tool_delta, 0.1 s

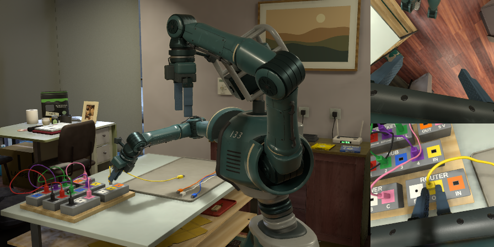R -303 531 1781, -52 79 33, 53 -1 85, 14. L -8 162 1155, 0 100 0, 21 0 -98, 110. Base. Camera 633, 0 17 99, 100 1 0

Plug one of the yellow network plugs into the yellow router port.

R500501501500500500486 L500500500 B500500500
